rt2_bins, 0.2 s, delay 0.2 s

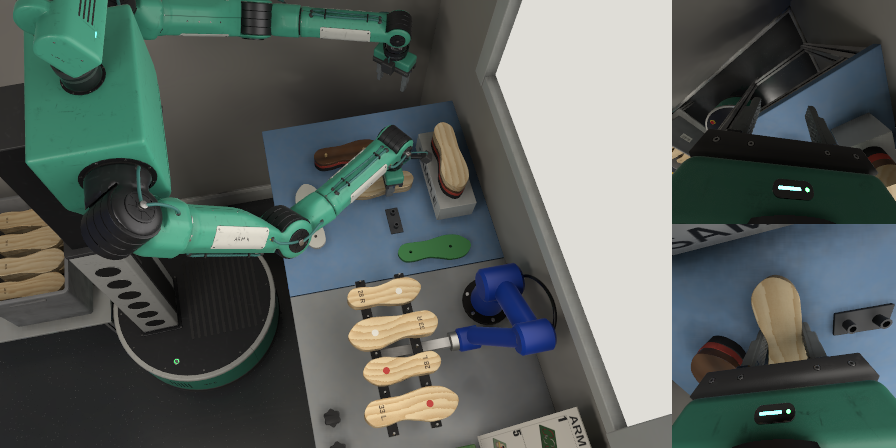R 664 -3 17, -2 0 -100, -4 -100 0, 48. L 744 275 101, 0 -1 -100, 70 -71 1, 66. Camera 345 -787 1547, 9 41 -91, 98 -22 0

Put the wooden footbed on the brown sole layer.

0 128 128 135 128 128 128 166 128 128 128 128 128 128 101
